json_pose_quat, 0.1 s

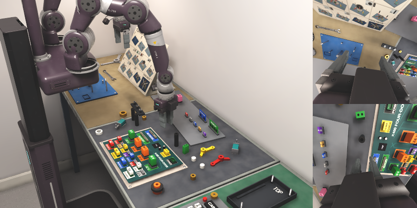R 331 -369 88, 0 -1 -100, -98 -22 0, 28. L 387 147 289, 0 0 -100, 0 -100 0, 94. Base. Camera -301 -1407 846, 43 76 -48, 86 -51 -3
{"right": {"position": [0.331, -0.369, 0.088], "rotation": [0.003, 0.782, -0.624, 0.001], "gripper": 0.028}, "left": {"position": [0.387, 0.147, 0.289], "rotation": [0.001, -1.000, 0.000, 0.001], "gripper": 0.094}, "base": [0.000, 0.000, 0.000]}

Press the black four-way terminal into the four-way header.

{"right": {"position": [0.368, -0.312, 0.088], "rotation": [-0.003, 0.830, -0.557, -0.002]}, "left": {"position": [0.388, 0.147, 0.289], "rotation": [0.000, -1.000, 0.000, 0.001]}}
